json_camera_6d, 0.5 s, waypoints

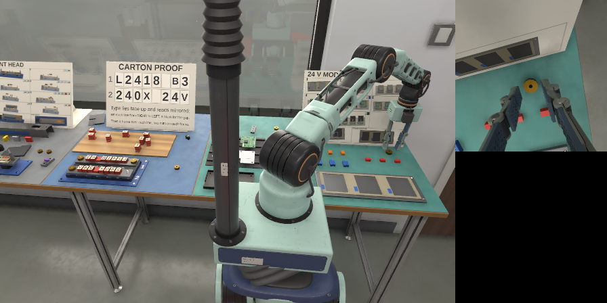R 653 -27 1225, 2 81 59, 99 5 -10, 35. Base. Camera 746, -2 -81 -59
{"arm": {"position": [0.653, -0.027, 1.225], "rotation": [0.108, -0.590, 0.800, 0.994, 0.047, -0.100], "gripper": 0.035}, "base": [0.000, 0.000, 0.000]}

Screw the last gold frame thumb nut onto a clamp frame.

{"arm": {"position": [0.652, -0.013, 1.235], "rotation": [0.100, -0.591, 0.800, 0.995, 0.042, -0.093], "gripper": 0.016}, "base": [0.000, 0.000, 0.000]}
